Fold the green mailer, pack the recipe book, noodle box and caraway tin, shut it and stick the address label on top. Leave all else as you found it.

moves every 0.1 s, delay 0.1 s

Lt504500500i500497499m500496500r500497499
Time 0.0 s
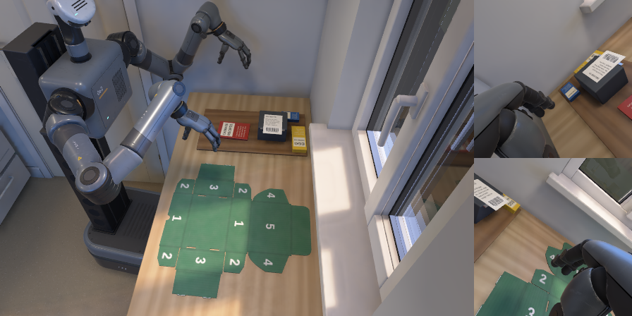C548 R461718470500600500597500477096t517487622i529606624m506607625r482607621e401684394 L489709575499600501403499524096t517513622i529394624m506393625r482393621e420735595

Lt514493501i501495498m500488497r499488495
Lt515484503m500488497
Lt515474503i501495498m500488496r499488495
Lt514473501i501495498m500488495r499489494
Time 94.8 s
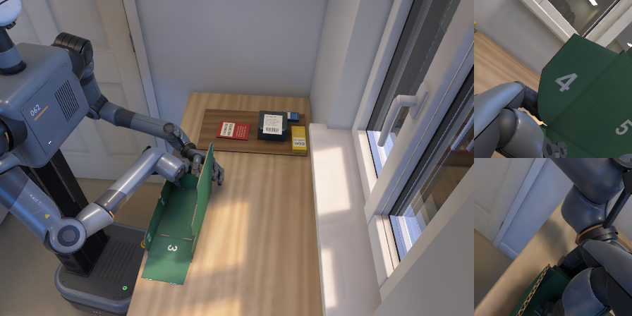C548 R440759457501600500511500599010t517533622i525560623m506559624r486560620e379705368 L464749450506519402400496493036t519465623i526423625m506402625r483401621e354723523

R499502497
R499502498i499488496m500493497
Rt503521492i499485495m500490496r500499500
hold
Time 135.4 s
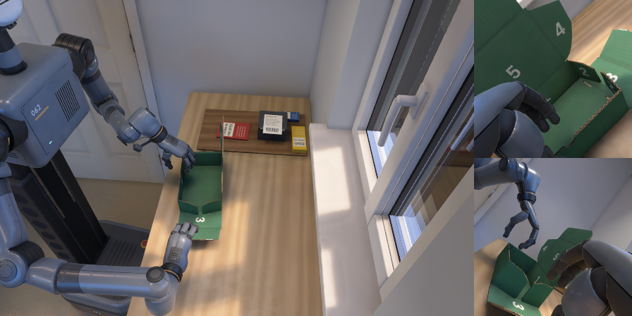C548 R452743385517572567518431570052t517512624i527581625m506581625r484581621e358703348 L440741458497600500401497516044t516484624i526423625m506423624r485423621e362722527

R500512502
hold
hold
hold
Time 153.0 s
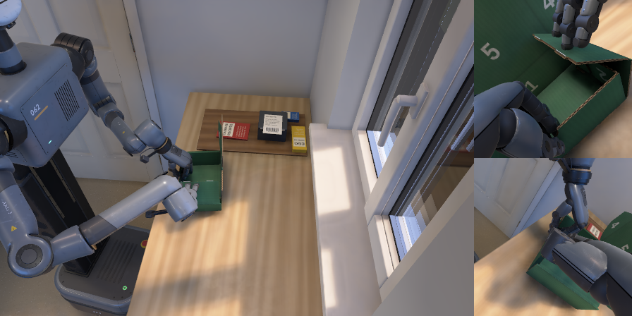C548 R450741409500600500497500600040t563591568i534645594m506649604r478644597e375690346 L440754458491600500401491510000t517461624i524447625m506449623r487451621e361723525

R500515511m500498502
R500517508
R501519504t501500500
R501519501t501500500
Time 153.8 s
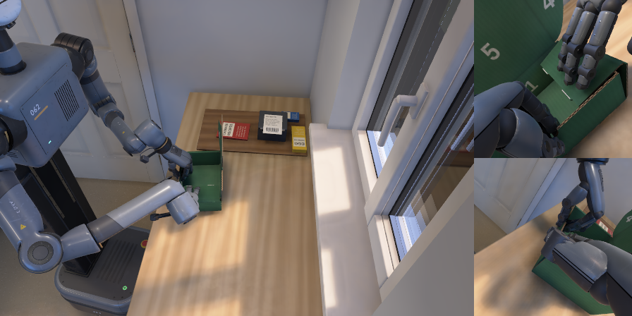C548 R450753414500600501497499600041t566591568i534645594m506651602r478644597e376695351 L440754458491600500401491510000t517461624i524447625m506449623r487451621e361723525

Rm500498502
Rt499500500m500498502
R501500500t496500499m500498502
R500496501t495500499m500498502 L501508500
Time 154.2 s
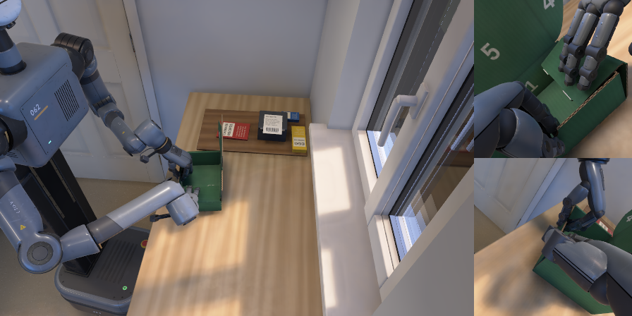C548 R450753414500600502497498600041t566591568i534645594m506652601r478644597e376695351 L441754458491600500401491510000t517462624i524447625m506449623r487451621e361723525

R500496503
R500499505t499500500m500498502 L501508501
R501503503m500498502
R501507500t501500501 L502508501
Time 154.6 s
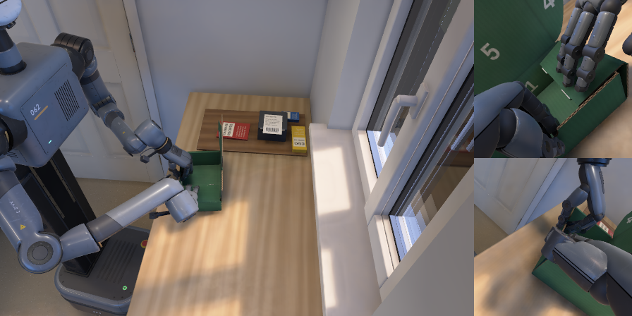C548 R449752415500600500497500600041t561591567i534645594m506651602r478644597e376695350 L441754458491600500401491510000t517462624i524447625m506449623r487451621e361723525

R501507499t501500501m500498502
R501505500m500498502
Rt501500500m500499502
Rt502500500
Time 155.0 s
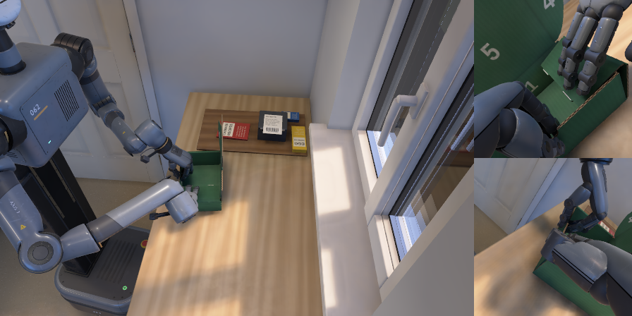C548 R449754415500600501497499600041t562591568i534645594m506652600r478644597e376695351 L441754458491600500401491510000t516462624i524448625m506449623r487452621e361723525

R502503500t504498502i499495506m500488511r501492508
R503503503t512482517i495456530m500447525r505456524
R504503508t507463534i494445530m500443524r505452523
R505504507t486446545i495453520m500452516
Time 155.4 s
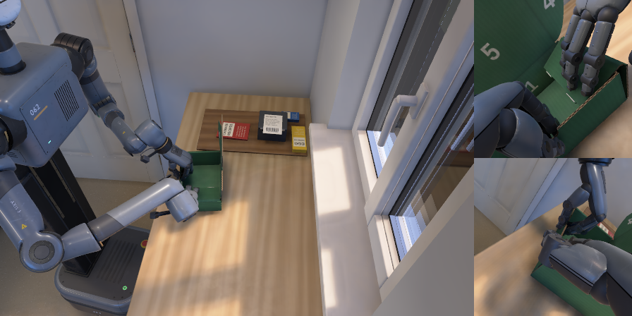C548 R450753418500600502496498600029t571582577i531626613m506631616r480625612e376695351 L441754458491600500401491510000t517462624i524447625m506449623r487452621e361723525

R507506504t453449541i498478508m500482505r501485505
R507502508t450461524i498482502m500477500r501484501
R506501510t462475509i498480501m500485500r501486501
R505501511t482484501i498478499m500490500r501487500
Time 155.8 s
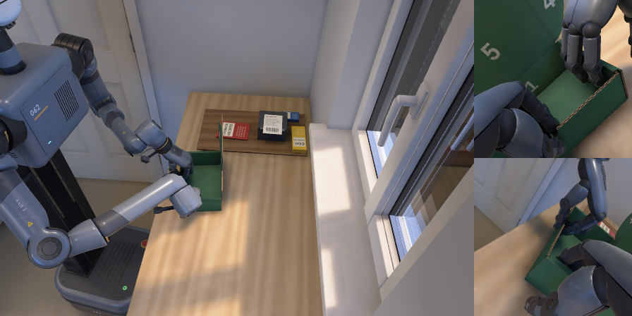C548 R451754421499600500497500600050t529525624i528591625m506591625r483592622e379696354 L441754458491600500401491510000t517462624i524447625m506449623r487451621e361723525

R506500510t492491499i498483498m500491499r501493499
R506500509i499487497m500495499
R506500510m500497500
R506501511i500496499
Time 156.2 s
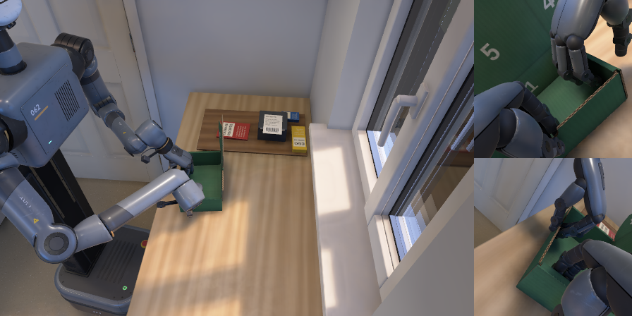C548 R453754426499600500497500600047t517513623i526573623m506580624r484582621e381696357 L441754458491600500401491510000t517462624i524447625m506449623r487451621e361723525

R506501511i500498499
R505501511i500500499
R505501511i500502500
R504500508i500503501
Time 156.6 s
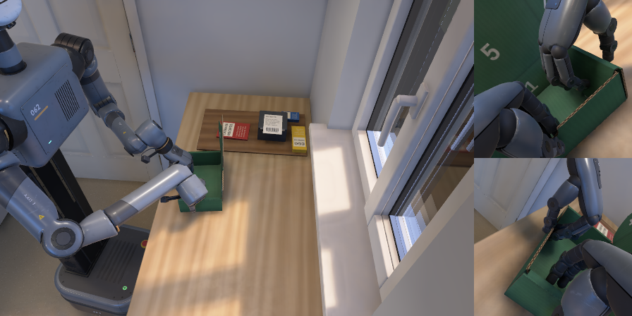C548 R455755431499600500497500600047t517513623i526571622m506581625r484581621e384697361 L441754458491600500401491510000t517462624i524447625m506449623r487451621e361723525

R502500503i500504501
Ri500504501
Ri500505501
Ri500506502
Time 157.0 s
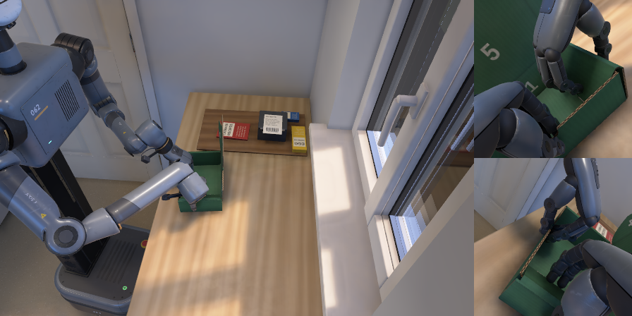C548 R456754432499600500497500600050t517513623i526577624m506581625r484581621e385697362 L441754458491600500401491510000t517462624i524447625m506449623r487451621e361723525

Rt500503500i500502501m500497499r500498500
R501503499t500506501m500495500r500495500
R502504498500499500500i500499500m500499500
R502505498t500504500r500495500
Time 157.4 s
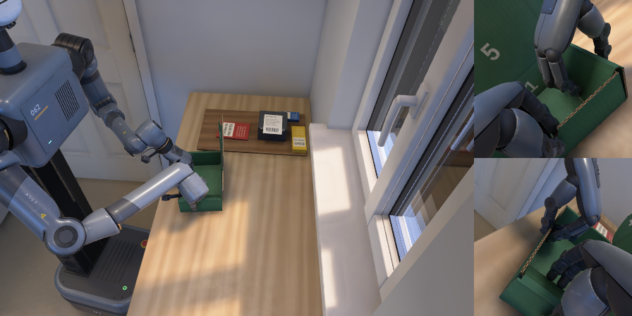C548 R456755432500600500497500600046t517516624i527579625m506579625r485578621e385697362 L441754458491600500401491510000t517462624i524447625m506449623r487451621e361723525

R502505498500499500500t500504500i500501500r500496500
R502505498500498500500t500504500r500496500
R502505498t500504500r500501500
R502505498500499500500t500504500
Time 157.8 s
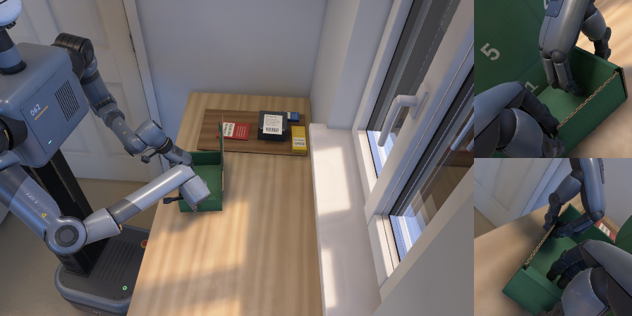C548 R456757431500600500494500600042t517521624i527580625m506580625r485574621e385697363 L441754458491600500401491510000t517462624i524447625m506449623r487451621e361723525

R502505498500498500500t500504500
R502504498t500504500
R503504497499498500500t500504500
R503504497499498501500t500504500
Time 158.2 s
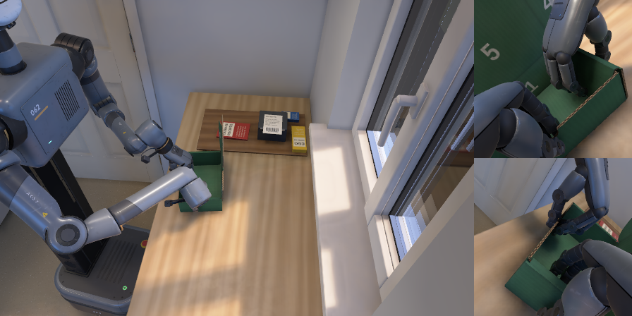C548 R457758430500600500492500600038t517526624i527581625m506580625r485576621e386697363 L441754458491600500401491510000t517462624i524447625m506449623r487451621e361723525

R503503497500498501500
R503503497500497500500t500503500
R503502497500497500500t499504500
R502500497
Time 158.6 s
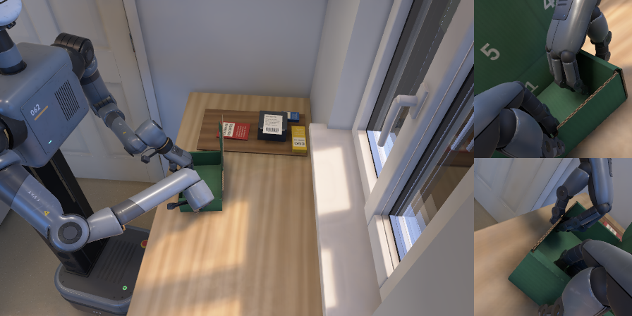C548 R457759429500600500488500599034t517530624i527581625m506580625r485576621e387696365 L441754458491600500401491510000t517462624i524447625m506449623r487451621e361723525

R502499497500499500500t500504500
Rt500504500i500499500
Rt500504500i500499500
R501501499t500504500i500499500
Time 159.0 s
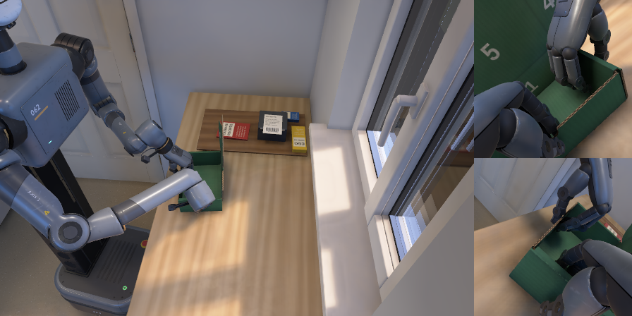C548 R458759428500600500487500599030t517534624i527582625m506580625r485576621e387696365 L441754458491600500401491510000t517462624i524447625m506449623r487451621e361723525

Rt500504500i500499500
Rt500504500i500499500
Rt500504500i500499500
Rt500504500i500499500
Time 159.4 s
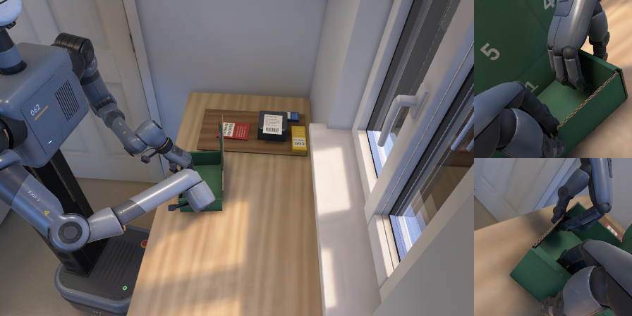C548 R458759428500600500487500599026t517539624i527582625m506580625r485576621e387696364 L441754458491600500401491510000t517462624i524447625m506449623r487451621e361723525

Rt501507497i500495499m500497499
Rt502516493i499489499m500494499r500498500
Rt504525487i499483498m500491498r500497500
Rt503523488i499486498r500497500
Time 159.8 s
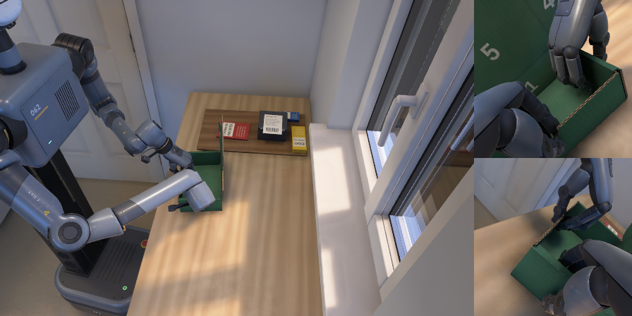C548 R458759427500600500487500599016t517544622i526577624m506576624r485576621e387696364 L441754458491600500401491510000t517462624i524447625m506449623r487452621e361723525

Rt503522489i499488498m500494499r500497500
Rr500497500
Rt504520491r500497500
R500498503t504520491i499491498m500497500r500497500
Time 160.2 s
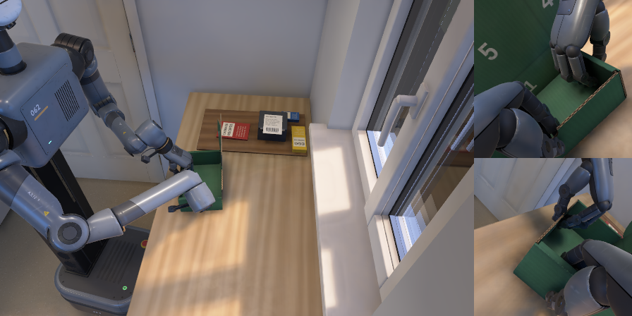C548 R458760426500600500487500599006t516548621i526571624m506571623r485572621e387696364 L441754458491600500401491510000t517462624i524447625m506449623r487452621e361723525

R500498502i499490498r500497500
R500499502m500496499r500497500 Lt504471487r500504498
R500499502t505520491i499489498m500495499r500497500
Ri499488497r500497499
Rm500494498r500497499
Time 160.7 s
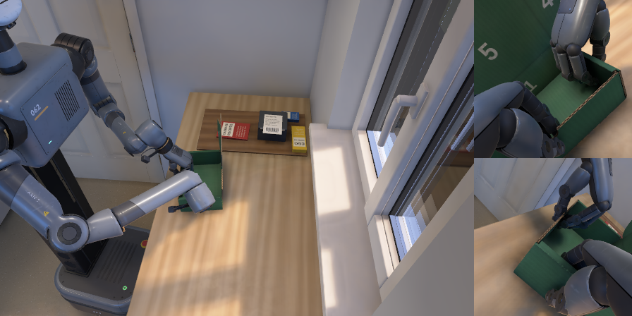C548 R458759426500600500487500599004t516550621i526571624m506570624r485569621e387696364 L441754458491600500401491510000t517462624i524447625m506449623r487452621e361723525

Rt505521490i499487497r500497499
Rm500494498
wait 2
Rt504518491i499489497
Rt504515494i500491498m500496499r500498500
Rt504512495i500493498
Rt503510496i500494499m500497499r500499500
Rt503509496i500495499r500498500
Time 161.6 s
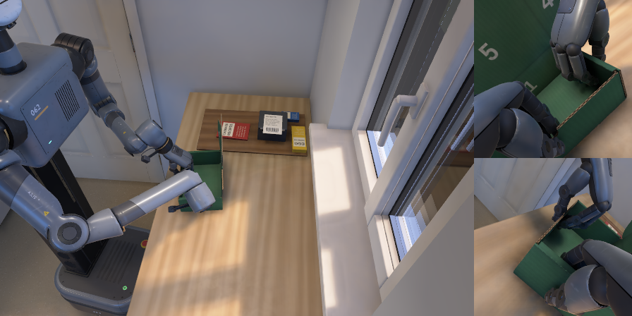C548 R458759426500600500487500599005t516549622i526571624m506570624r486568621e387696364 L441754458491600500401491510000t517462624i524447625m506449623r487452621e361723525

Rt503508497m500498499
Rt503507497i500496499 Lt503478491i499513494m500504498r500502499
Rr500500499 L499507501t501492498i500505499m500501500r500501500
Rr500499499 L499505501t500501500i500499500m500499500r500499500
R500500501t502508498 L499503500t500501500i500499500m500499500r500499500
Rt502507498 L499498500501500500500t500501500i500498500m500498500r500498500
L498482495500500496500t500501500i500498500m500497500r500497500
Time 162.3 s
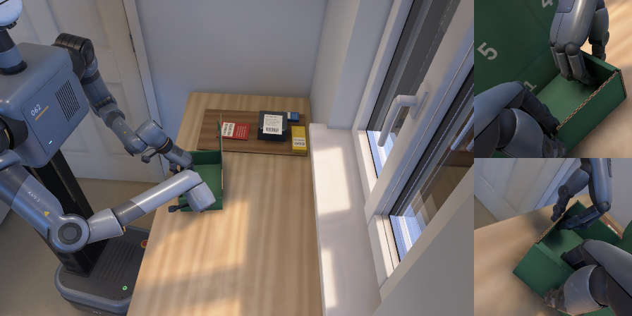C548 R458759427500600500487500599005t517548623i526571624m506570623r486568621e387696364 L441755458490600500401490510001t517464624i524446625m506448623r487451621e361723525

Rt501507497 L498468489499500492500t500505499i501493499m500494500r499493500e504500499
Rm500497499 L496473482498501484500t500510500i501491499m500488501r499484501e498499505
Re501497498 L494487478497502476500t500513500i501486499m500487501r498481501e489497510
L493496476497502473500t500509500i501489500m500488501r499487500e486496512
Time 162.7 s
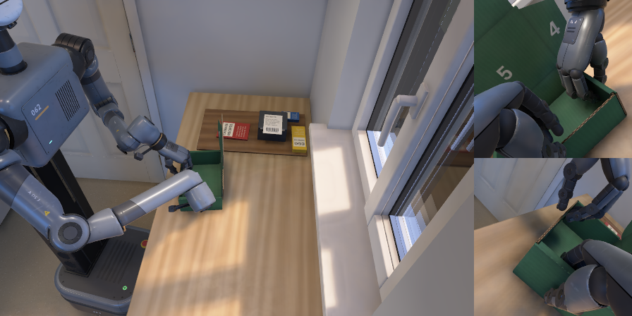C548 R458759427499600500487500599005t517549623i526571624m506570623r486568621e387696364 L441745454504600499401504510011t517468624i525440625m506442623r487443621e362723525

L493500475497502473500r499493499e489496509
L493503473496502473500e495498505
L493505471496503474500r500499500e502500500
L495507473498503483500
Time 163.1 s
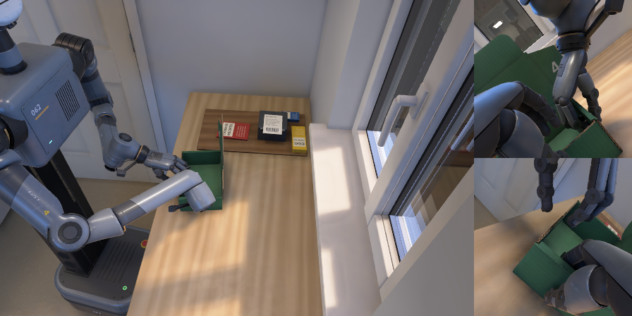C548 R458759427499600500487500599005t517549623i526571624m506570623r486568621e388695363 L440743443543590495411544511031t516477624i526429625m506430624r485430621e357721528

L498507480499502493500
L500503489
L500501497
hold
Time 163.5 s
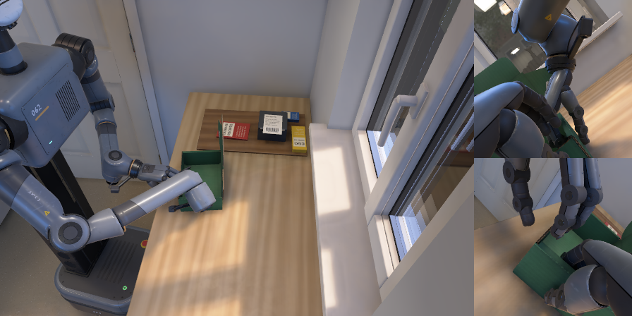C548 R458759427499600500487500599005t517549623i526571624m506570623r486568621e388695363 L439745434557582492419558512031t516477624i526429625m506430624r485429621e359723525

hold
hold
L502504502500499500500
L503509504
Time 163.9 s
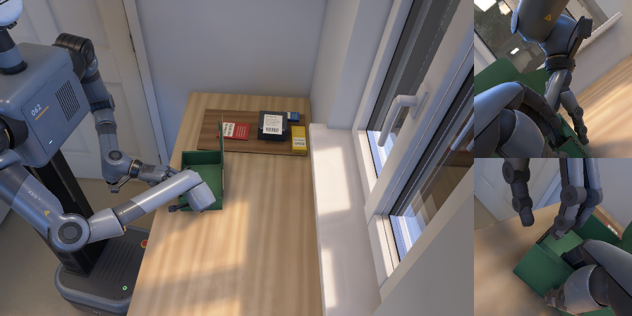C548 R458759427499600500487500599005t517549623i526571624m506570623r486568621e388695363 L439745434557582491419558512031t516477624i526429625m506430624r485429621e359723525

L502511503
L501511501
Ri501497500 L500506500
hold
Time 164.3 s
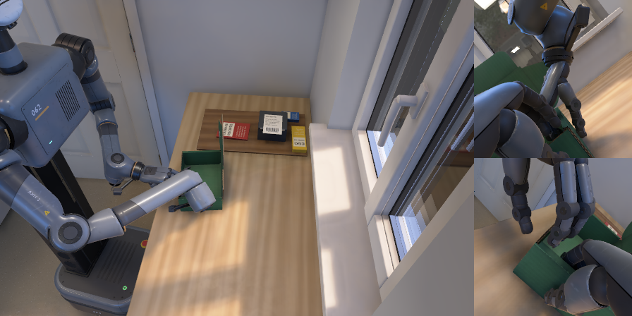C548 R458759427499600500487500599005t517549623i526571624m506570623r486568621e388695363 L440749435557582492419558511031t516477624i526429625m506430624r485429621e360723525

Li500501500
hold
Rt501506498i501496499r500499500 L500501500
Ri501496499 L500504501
R500501500i501496499 L500507501i500502500
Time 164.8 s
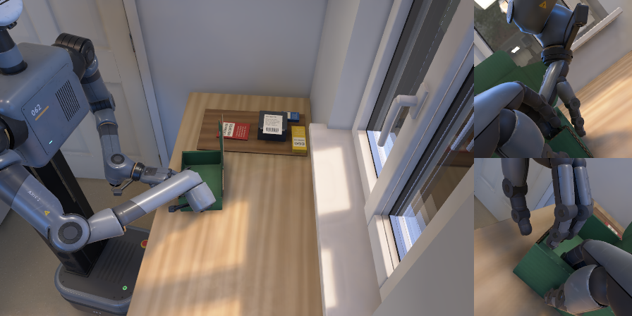C548 R458759427499600500487500599005t517549623i526572625m506570623r486568621e388695364 L440749435557582492419558511032t516478624i526429625m506430624r485429621e360723525

Ri501497500 L500509501
R500501500t501507498i501497500 L501511502
R500502500i501496499 L502513502i500505500
Ri501496499 L502515502
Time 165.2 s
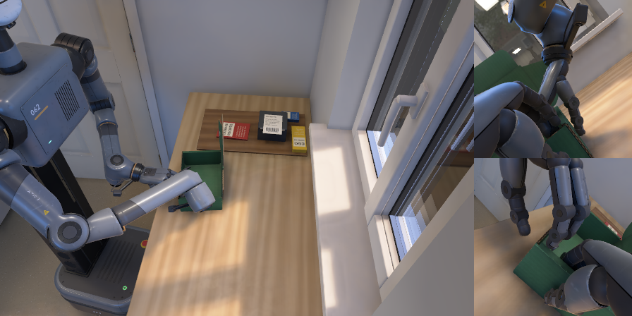C548 R458759427500600500487500599006t517548623i526572625m506570623r486568621e388695364 L439750435559580491420559511033t516478624i526426625m506430624r485429621e360722526

Rt501508497i501496499m500496499 Li499508499
Ri501496499
Ri501496499m500497499 Li499513498
R501502500i501496499 Li499514498
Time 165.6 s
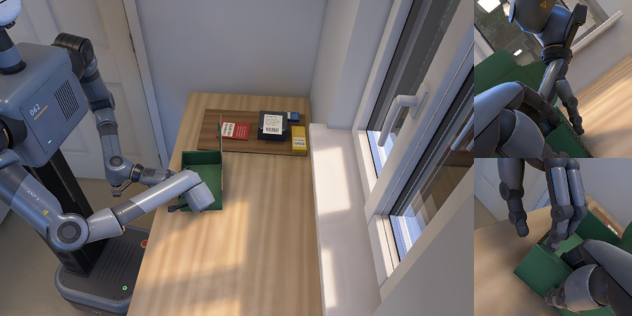C548 R458759427500600500487500599005t516548623i526571624m506569623r486568621e388695364 L439751435560580490421561511035t516478624i526422625m506430624r485429621e360722527

Rt502510496i501495499m500496499r500498499 L504510502i499515498
Rt503518492i500490498m500494498r500497499 L502499502i499516497
R501501500t504521491i500489498m500493498r500497499 L500485501i498517497
R501500500i500489498 L498474500i499516497
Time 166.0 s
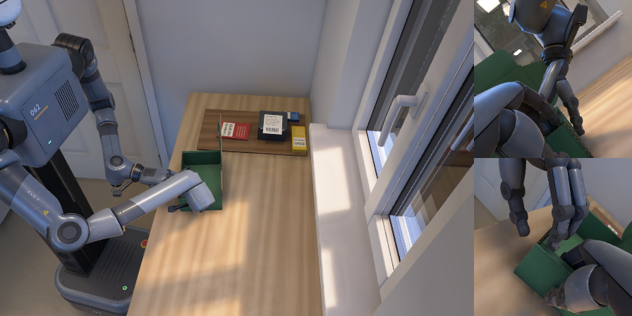C548 R458760427500600500487500599004t516549623i526571624m506569623r486567620e388695364 L439750435559580491421560511033t516478624i526426625m506430624r485429621e360722527

R501500498i500489498 L499470503i500498501e498499500
R507500489500502500500i500488497m500492497 L510479516501502503500i501492502e504496513
R514500479500503500500i500488497 L524490529502505506500i501490502e508491524
R517500475500503500500 L531495536502506507500e511488529
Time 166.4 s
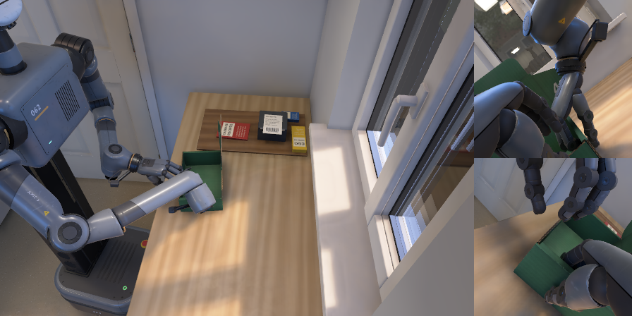C548 R460759423500600500488500599004t516550623i526571624m506569623r486568620e388694363 L442740440555583491418555514029t516477624i525433624m506430624r485429621e360720531

R516500475500502500500 L531496537502506507500e514486531
R515500475499502500500 L530496536502506507500e517484531
R515500473499503500500 L530495536502505506500e519480531
R516501474500503500500 L530495536502505506500
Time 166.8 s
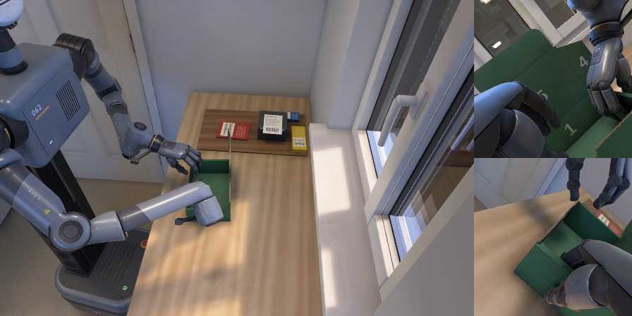C548 R466759414499600500491500600004t516550623i526571624m506569623r486568620e390692363 L454738454545588489415547523031t516477624i526430625m506430624r485429621e365715542

R516501475500503500500 L530496537502506507500
R516501475500503500500 L530497537502506507500
R515501474500503500500 L530496536502506507500
R515501474499503500500 L530495536502506507500
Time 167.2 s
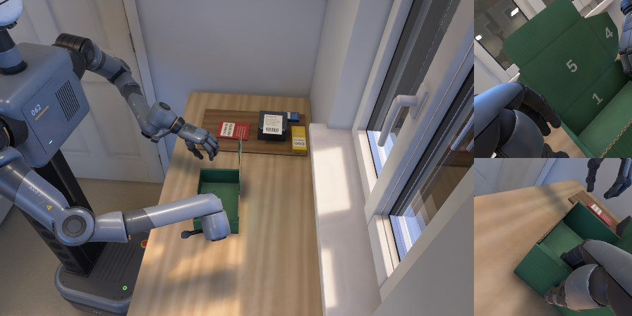C548 R474759401499600501496499600004t516550623i526571624m506569623r486568620e395688366 L468736472534593488413536534031t516477624i526429625m506430624r485429621e377700558

R515501475499503500500 L529496535502505507500
R512501481 L522497527502503505500
R508501487500501500500 L515497518501502503500
R503501494 L507499509
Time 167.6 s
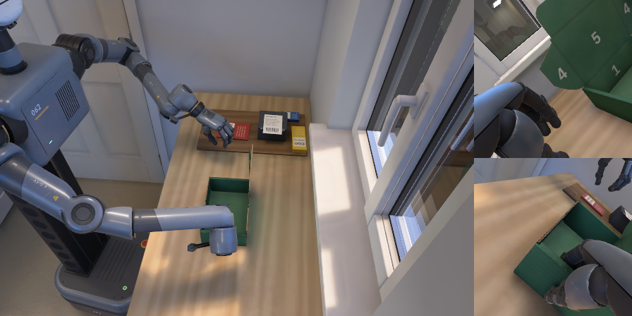C548 R479759392499600500499500600004t516550623i526571624m506569623r486568620e400684371 L478735484526596489413528540031t516477624i526429625m506430624r485429621e384688565

Rt504519491i500489497r500497499
R500501499
Ri500489497
Ri500489497r500498499
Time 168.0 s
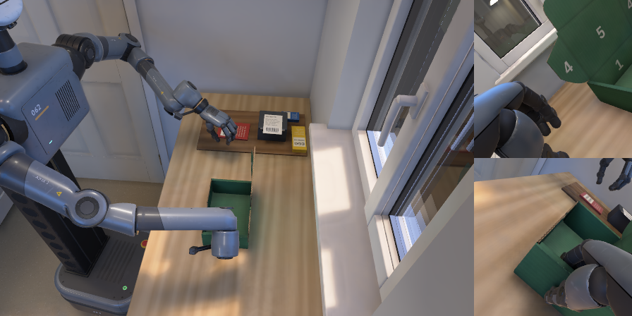C548 R480759391499600500500500600004t516550623i526571624m506569623r486567620e401682374 L480735486524596488413527541031t516477624i526429625m506430624r485429621e385686566

Ri500489497
Ri500489498r499498500
Ri500489498r499498500
Ri500489498r499498500 L500501499
Ri500489497
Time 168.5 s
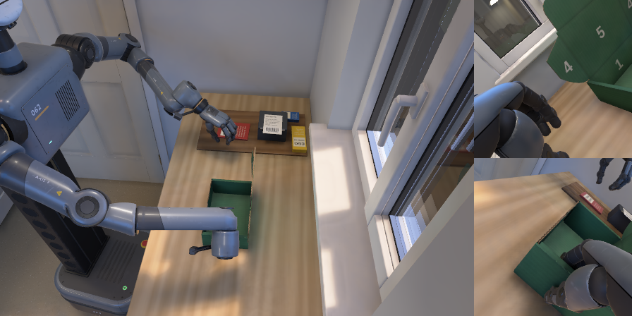C548 R480759391499600500500500600004t517550623i526571624m506569623r486568620e402682374 L480735486524596489413527541031t516477624i526429625m506430624r485429621e385686566

Ri500489497r499497499
Ri500489497r499497499
Ri500489498r499498499
Ri500489498r499498500 B504500500
Ri500489498r499498500 B516500500
Ri500489498r499498500 L501501500 B529500501
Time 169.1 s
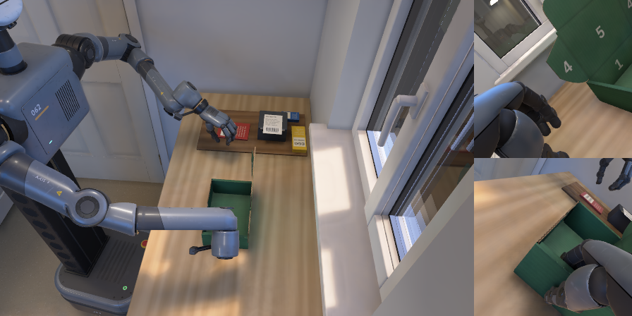C548 R480759391500600500500500600004t517550623i526571624m506569623r486568620e402682373 L480735486524596489413527541031t516477624i526429625m506430624r485429621e385686565

Ri500489498r499497499 B533500501
Ri501489498r499497499 B526500500
Rt503518492i501489497r499497499
Ri500489497r499498499
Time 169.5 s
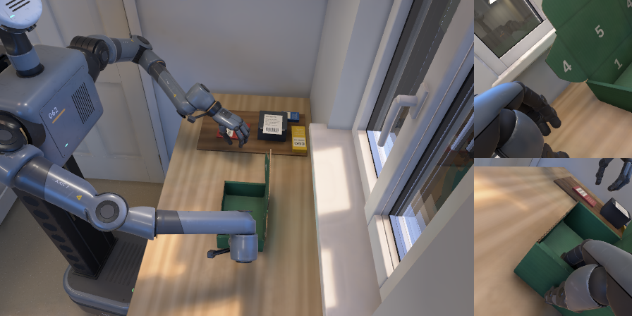C548 R495759387499600501499499600004t517550623i526571625m506569623r486567620e415682370 L494736482524597489413526541031t516477624i526429625m506430624r485429621e398686562

Ri501489497m500492497r499498500
Ri501489498r499498500
Ri501489498r499499500
Ri501489498r499498499
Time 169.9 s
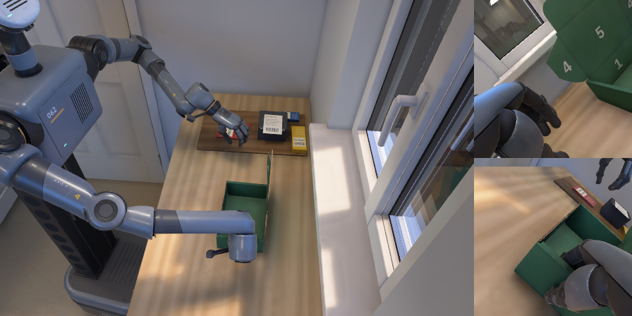C548 R492759388500600500500500600004t517549623i526571624m506569623r486567620e414682371 L491734483525596489413527541031t516477624i526429625m506430624r485429621e397686562

Ri501489497r499498499
Ri501489497r499498500
Ri501489498r499498500
Ri501489498r499498500
